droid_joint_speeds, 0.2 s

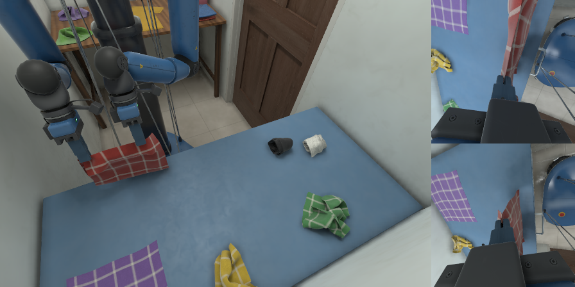R joints -14 -20 142 -4 -102 99, 353 -164 940, 35 2 -94, -94 -5 -35, 3. L joints -51 -3 128 -17 -112 -45, 345 -9 941, 35 2 -94, -94 -5 -35, 2. Torso joints 699. Base. Camera 786 62 1444, -57 22 -79, 33 94 2

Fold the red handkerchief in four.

[0.01, 0.04, -0.19, -0.01, 0.24, 0.00, 0.94, 0.09, -0.03, -0.17, -0.03, 0.28, -0.04, 0.94, 0.000, 0.000, 0.000, 0.00]
